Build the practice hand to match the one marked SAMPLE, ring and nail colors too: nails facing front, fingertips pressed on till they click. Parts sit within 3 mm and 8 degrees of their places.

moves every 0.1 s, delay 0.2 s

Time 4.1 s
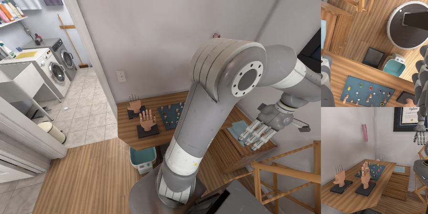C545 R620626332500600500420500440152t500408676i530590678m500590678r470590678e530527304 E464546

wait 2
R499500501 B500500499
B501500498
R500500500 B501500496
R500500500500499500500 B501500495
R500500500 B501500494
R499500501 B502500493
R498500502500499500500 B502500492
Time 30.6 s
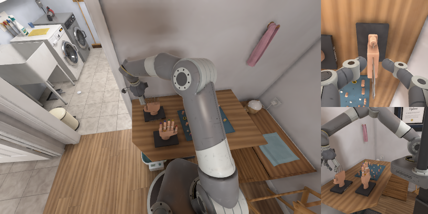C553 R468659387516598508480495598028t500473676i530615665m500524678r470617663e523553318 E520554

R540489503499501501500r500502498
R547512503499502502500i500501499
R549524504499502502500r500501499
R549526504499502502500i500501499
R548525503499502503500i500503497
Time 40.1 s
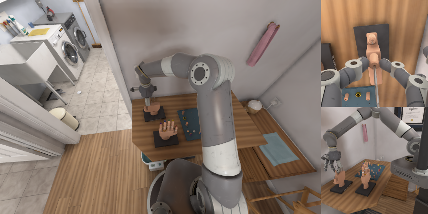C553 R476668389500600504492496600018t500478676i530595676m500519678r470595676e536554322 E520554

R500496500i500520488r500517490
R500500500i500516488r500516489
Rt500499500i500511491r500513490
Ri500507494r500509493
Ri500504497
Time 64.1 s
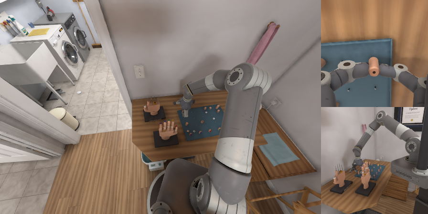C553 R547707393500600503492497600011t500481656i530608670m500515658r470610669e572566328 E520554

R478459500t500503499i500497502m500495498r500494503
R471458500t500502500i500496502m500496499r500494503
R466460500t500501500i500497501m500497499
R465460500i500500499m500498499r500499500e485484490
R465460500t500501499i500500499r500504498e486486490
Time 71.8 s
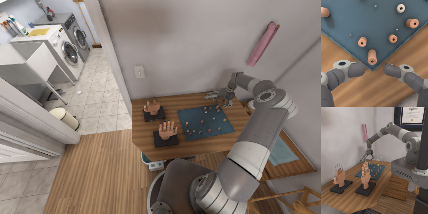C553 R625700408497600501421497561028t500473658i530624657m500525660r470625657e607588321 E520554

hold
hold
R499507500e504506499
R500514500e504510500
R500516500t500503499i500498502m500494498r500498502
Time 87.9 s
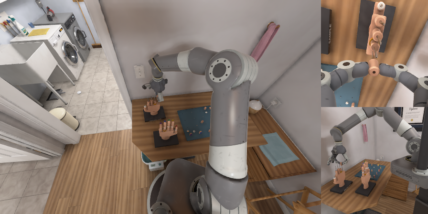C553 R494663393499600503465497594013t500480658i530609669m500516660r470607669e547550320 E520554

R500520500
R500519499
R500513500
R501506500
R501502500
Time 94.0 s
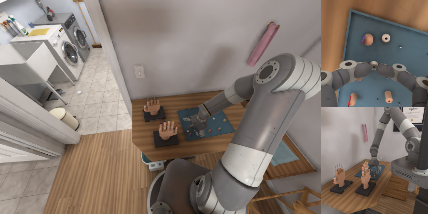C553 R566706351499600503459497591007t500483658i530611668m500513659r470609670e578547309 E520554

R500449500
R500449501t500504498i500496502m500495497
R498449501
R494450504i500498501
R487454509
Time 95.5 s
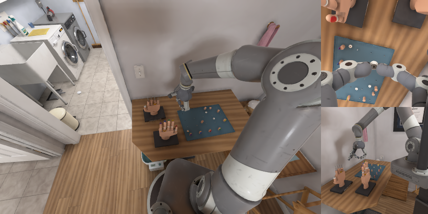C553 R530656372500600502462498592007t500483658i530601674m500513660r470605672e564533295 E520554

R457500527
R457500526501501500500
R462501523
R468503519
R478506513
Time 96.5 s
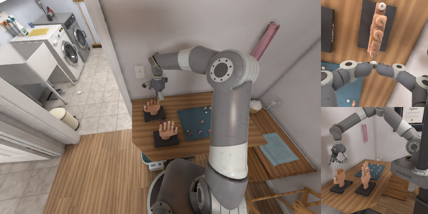C553 R494659393500600502465498593007t500483658i530601674m500513660r470605672e548550319 E520554

hold
R500503500
R500506499
R500508499
R500508500
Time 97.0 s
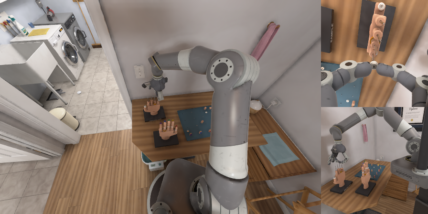C553 R494660393499600502464498593007t500483658i530601674m500513660r470605672e548550319 E520554

R500510500
R500513500
R500515500
R500514500
R501509499
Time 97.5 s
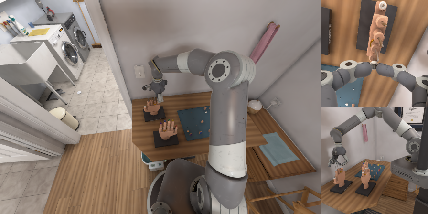C553 R494665393499600502464498593007t500483658i530601674m500513660r470605672e548552321 E520554

R501505499
hold
R500501500
hold
hold
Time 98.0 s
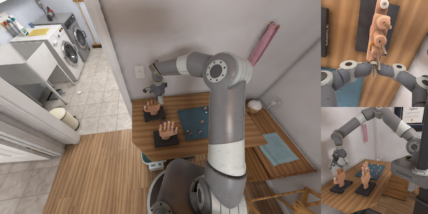C553 R494670393499600502464498593007t500483658i530601674m500513660r470605672e547553323 E520554

Rt500502499m500497499r500503498
Rt500500501m500499500r500501500
R500498500t500498500m500502500
R502495501t500499500m500501500
R514493502500501500500t500497500i500503498m500504500r500503498
R527495503t500496500i500513492m500506500r500511492
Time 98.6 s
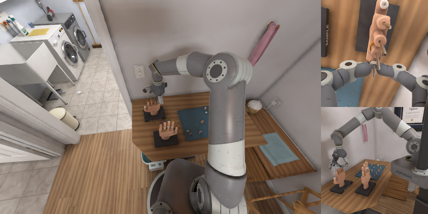C553 R494669393499600502464498593008t500482658i530601674m500514660r470605672e547553322 E520554

R540503504500502501500i500516490r500512491
R548510505500503500500i500516489r500512491
R551515505500503500500i500511491r500510492
R551516505500503500500i500507494r500507494e526505500
R551516505500504500500i500505496r500505496e526507501
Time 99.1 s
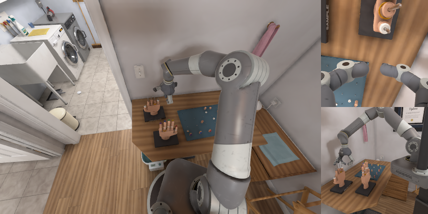C553 R513671396499600503468497595018t500479658i530618663m500520660r470618662e555551320 E520554

R551516506500504500500
R551517506500504500500
R551516506500504500500
R552516506500504500500
R552516505500504500500
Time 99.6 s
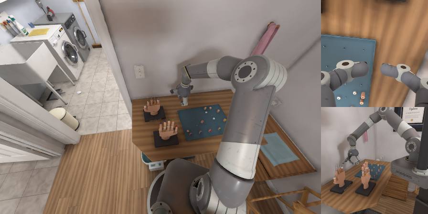C553 R542680399499600502475497597019t500478658i530625657m500520660r470625657e569555321 E520554

R551516505500505499500
R551516506501505499500
R551516506501504500500e525516500
R552516505500504500500e525518500
R551516505500504500500e522519501
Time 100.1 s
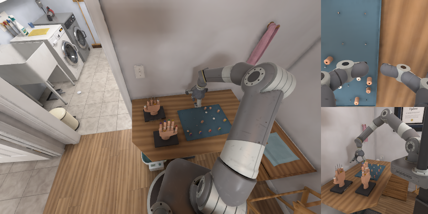C553 R571689403500600503483497599019t500478658i530625657m500520660r470625657e581561321 E520554

R550516506500503499500e521520501
R550517506501503499500e520522502
R548520505501503500500
R541523504500503500500
R530525503
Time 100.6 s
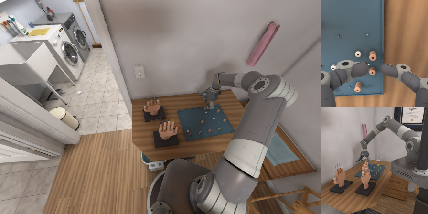C553 R599699406500600502490498599019t500478658i530625657m500520660r470625657e594573322 E520554

R517523502501501499500
R507518501
R501509500
hold
R500500500
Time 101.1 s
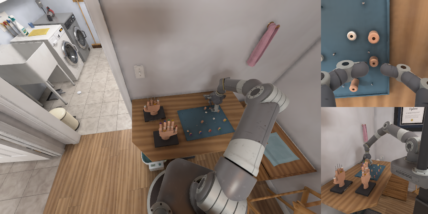C553 R611711408500600502492498600019t500478658i530625657m500520660r470625657e600586325 E520554

hold
hold
R500504500
R500507500t500504500m500496500
R500506500t500505500m500495500
Rt500505500m500495500
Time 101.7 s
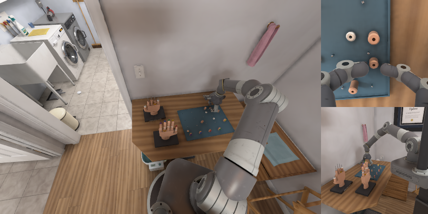C553 R611712408500600503492497600019t500478658i530625657m500520660r470625657e600586325 E520554

Rt500504500m500495500
Rt500500499m500498498
Rt500501498i500496503m500495497r500496504
R499499500i500492507r500493506
R499494500t500503498i500493506m500495498r500492507
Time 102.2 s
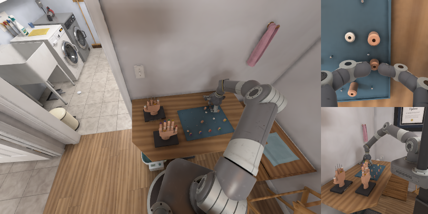C553 R611713408500600503492497600011t500482658i530624657m500516660r470625657e600587325 E520554

R499488500i500492506r500492506
R497480499i500493505m500497499r500495504
R491474498
R479471498t500503499i500494504r500496503
R466472497i500493504r500498501
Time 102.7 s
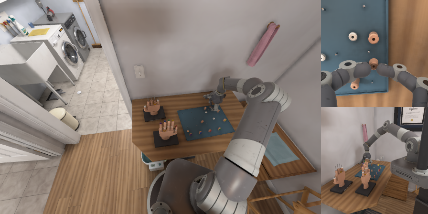C553 R610706407500600503492497600008t500482657i530613667m500514659r470613667e599583324 E520554

R458475496
R454479495i500495503m500496499e483477496
R453481494i500495503r500503498
R453481494
R452481495
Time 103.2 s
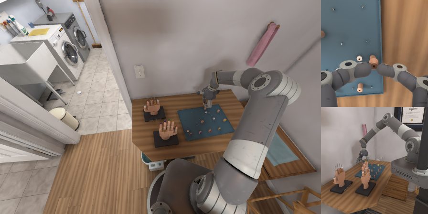C553 R589692405500600503492497600008t500483658i530605672m500514660r470606671e591569321 E520554

R452481495
R453481495
R453481495
R453481495
R453481495
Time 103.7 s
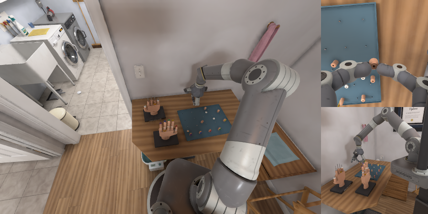C553 R562682402500600503492497600008t500483658i530601674m500514660r470609670e578557319 E520554

R453481495e482490498
R452481494
R453481495
R453481495t500503499i500499500m500495498
R452481495
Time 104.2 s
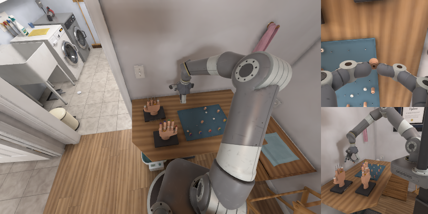C553 R536671398500600503492497600008t500483658i530601674m500514660r470609670e567551318 E520554

R453481495
R454482495
R455482495
R459485496
R465490496
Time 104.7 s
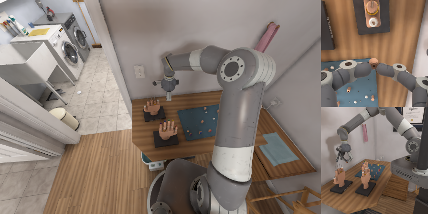C553 R509661395500600503492497600008t500483658i530600674m500514660r470609670e554547316 E520554

R474496497
R483501498
R493502499e500504503
hold
R501500500
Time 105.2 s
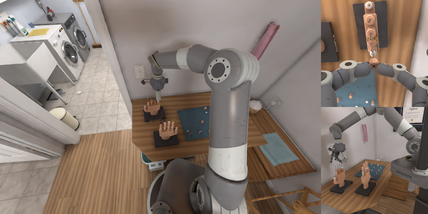C553 R494657393500600503492497600008t500483658i530600674m500514660r470609670e545548317 E520554

hold
hold
R500503500
R501505500
R500507500
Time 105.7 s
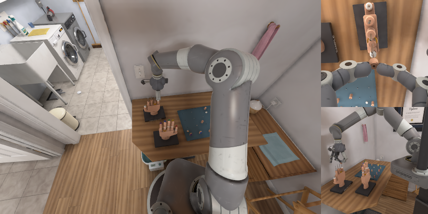C553 R494657393500600503492497600008t500483658i530600674m500514660r470609670e546548317 E520554

R500508500
R500513499
R500516499
R500512500
R500506500
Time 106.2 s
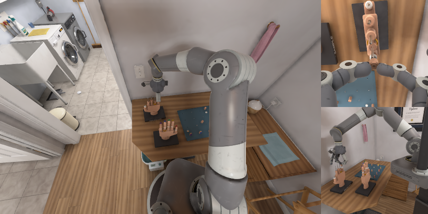C553 R494663393500600503492497600008t500483658i530600674m500514660r470609670e546550319 E520554

hold
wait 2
R500501500t500502499m500497498r500501499
Rt500501500m500499500r500501500
R500497500t500498500m500502500r500501500
R503495500t500497500m500503500
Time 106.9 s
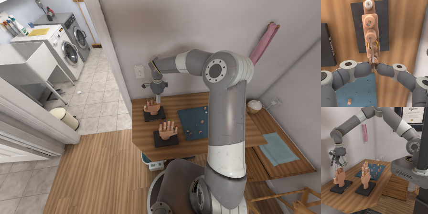C553 R494666393500600503492497600008t500483658i530600674m500514660r470608670e546551320 E520554

R514495500500497500500t500495500i500502499m500506500r500501499
R528498500500495500500i500513493r500508494
R540500501500493500500i500516490r500511492
R547502501500490500500t500500499i500516489m500501500r500509493
R549505501500488500500t500501500i500511491r500506495
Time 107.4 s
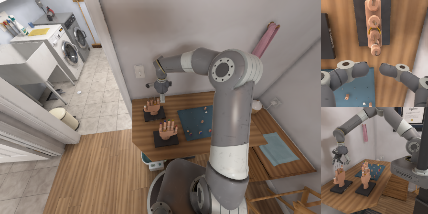C553 R503664394500600503487497599018t500478658i530608670m500519660r470611668e549549319 E520554

R549509501499488500500i500509493r500508493
R549513501499487500500e530505498
R548517501500486500500
R546520500500486500500i500501499
R546522500500485500500
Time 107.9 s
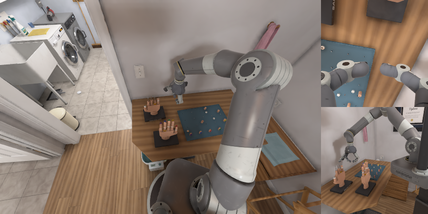C553 R530669394499600502463497593017t500479658i530624658m500519661r470623658e564548316 E520554

R545523501500485500500
R546523501500485500500
R546522501500485499500
R545522501500485499500
R545522501500485500500
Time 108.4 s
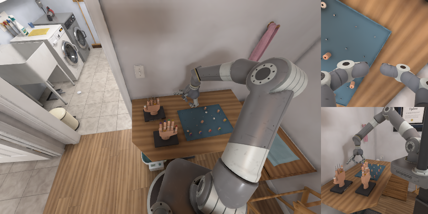C553 R556682395498600502437497578017t500479658i530625657m500519661r470624657e579555317 E520554

R546522501501486500500e529519499
R545522500501487500500
R545523500500487500500
R544524501500488499500
R541526501501490499500
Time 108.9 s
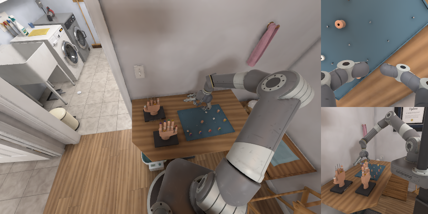C553 R581694396497600501418497557017t500479658i530625657m500519661r470624657e594565317 E520554

R532527501501492500500
R523527500500494500500
R512523500
R505517500
R501508500
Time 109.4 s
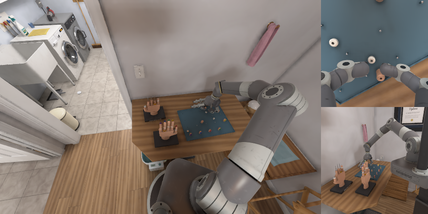C553 R599709396497600500410497543017t500479658i530625657m500519661r470624657e604578318 E520554

R500502500
hold
hold
R499504500
R499507500t500504500m500495500
R500506500t500505500
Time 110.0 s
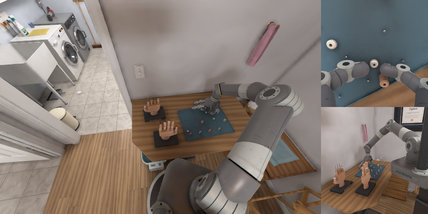C553 R600713396498600501410497543017t500479658i530625657m500519661r470624657e605581319 E520554

Rm500494500
Rt500504500m500494500
Rt500499499i500499501m500498498
R500500500t500501498i500495504m500495496r500495504
R500499500i500493506r500493506
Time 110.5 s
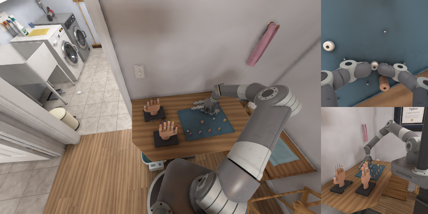C553 R599715397498600501410497543009t500483658i530625657m500515661r470624657e605583320 E520554

R500494500t500503498i500493506m500495498r500492506
R499488500t500503499i500492506m500496499r500492506
R496480500i500492506r500492506e500488493
R491473499500501500500i500492506r500492505
R481468499500503500500i500492505r500492505
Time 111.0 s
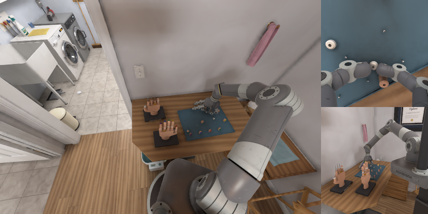C553 R599712396498600501410498543008t500482658i530617664m500513660r470615664e604581319 E520554

R469467499500505500500i500495503r500492505
R460469498500506500500r500492504
R456472498499507500500i500497502
R456473498499508500500
R455474498500508501500
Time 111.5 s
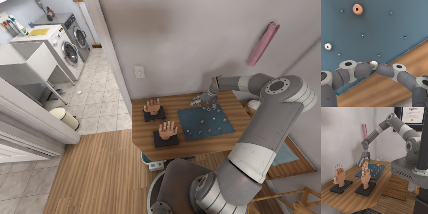C553 R586695396498600502413497549008t500482658i530606671m500513660r470603672e598567315 E520554

R455473498500508501500
R455473498499509500500e479484498
R455474498499509500500
R456474498500509500500
R455473498500510500500
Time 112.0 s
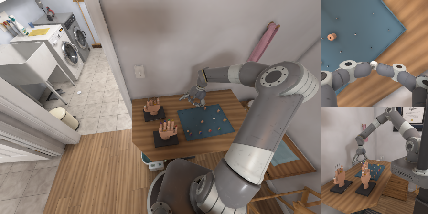C553 R561680394498600502422497563008t500482658i530604673m500513660r470600673e585555314 E520554

R455473498499510501500
R455474498499509501500
R455474498500509500500
R455473498500510500500
R455473498499509501500
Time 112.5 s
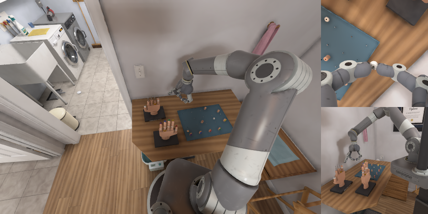C553 R536665393498600502435497576008t500482658i530604673m500513660r470600673e571547312 E520554

R455476498500509500500
R453480498500509500500
R450484498500508500500e479501506
R450489498500507500500
R450495498500507501500
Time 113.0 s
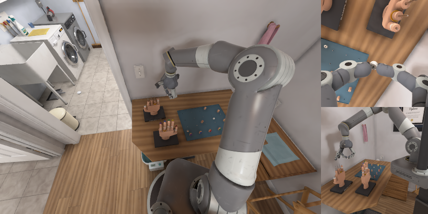C553 R510651391499600502451498587008t500483658i530604673m500513660r470600673e557543312 E520554

R450500497500507501500
R456505498500505500500
R465511498500504500500
R478514499
R490514500
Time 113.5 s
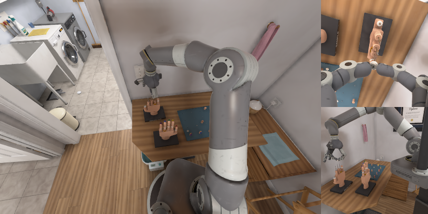C553 R483649390499600502463498593008t500483658i530604673m500513660r470600673e543548317 E520554

R497508500
hold
R500500499
hold
hold
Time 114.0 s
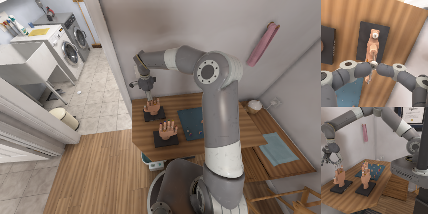C553 R476655389499600502465498594008t500483658i530604673m500513660r470600673e539551320 E520554

R500503500
R500506500
R500508500
R500508500
R500512500
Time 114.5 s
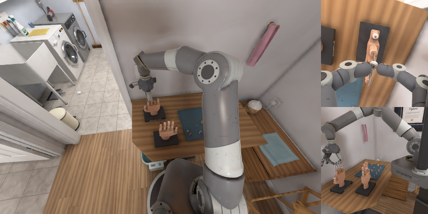C553 R476656389499600502464498593008t500483658i530604673m500513660r470600673e539551320 E520554

R500517500
R500520500
R500519500
R501512500t500504498
R501506500
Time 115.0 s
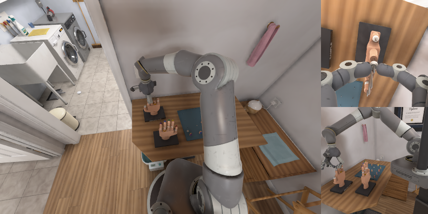C553 R476664389499600502464498593007t500483658i530604673m500513660r470600673e538554323 E520554

hold
hold
hold
R500500499t500502499m500498499
Rt500499500m500499500
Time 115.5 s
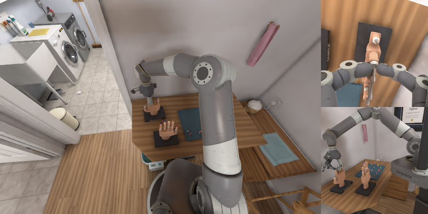C553 R476668389499600502465498593007t500483658i530604673m500514660r470600673e538555324 E520554

R500497500t500498500m500502500
R500492500t500497500m500503500
R500480500t500496500i500506496m500506500r500507496e504494495
R501468499i500513491m500504500r500514492e505489491
R508460496500503500500i500514491r500515491e507482484
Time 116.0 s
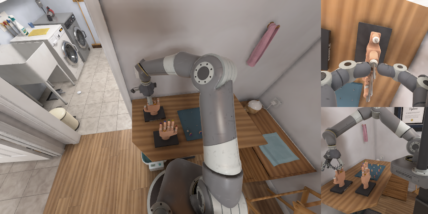C553 R476665389499600502465498593011t500481658i530604673m500515660r470600673e538555323 E520554

R517459491500506500500i500513490r500513491
R532470485500509500500i500509492r500511492
R543483479499513500500i500506495r500509493
R548490476499516500500i500504497
R548491475499518500500
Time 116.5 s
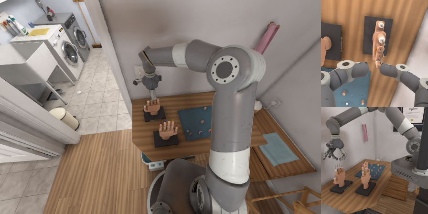C553 R487647384499600503475497597017t500479657i530621659m500519660r470621660e545543313 E520554

R547491476499518499500
R546491477499518499500r500501499
R545492477499519500500
R545492478499519500500
R545491477499518500500
